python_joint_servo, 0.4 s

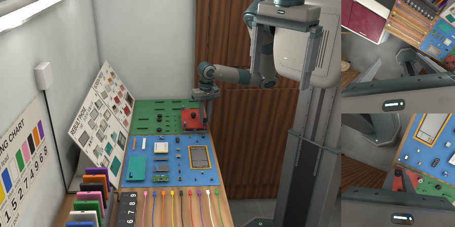R joints -37 11 37 137 -149 108 95, 150 -449 71, 0 0 -100, 93 -37 0, 25. L joints 116 37 -88 112 -64 98 -103, 500 153 562, 0 0 -100, 0 -100 0, 128. Torso joints 938. Base. Camera 1152 577 843, -54 -70 -46, -79 62 -2
right.servo_j([-0.651, 0.189, 0.654, 2.392, -2.607, 1.882, 1.659])
right.gripper.move(0.025)
left.servo_j([2.019, 0.643, -1.533, 1.952, -1.120, 1.714, -1.791])
left.gripper.move(0.128)
torso.move(0.938)
base.move(0.000, 0.000, 0.000)

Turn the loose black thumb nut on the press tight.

right.servo_j([-0.566, 0.092, 0.730, 2.390, -2.678, 1.960, 2.472])
right.gripper.move(0.021)
left.servo_j([2.019, 0.644, -1.533, 1.953, -1.119, 1.715, -1.792])
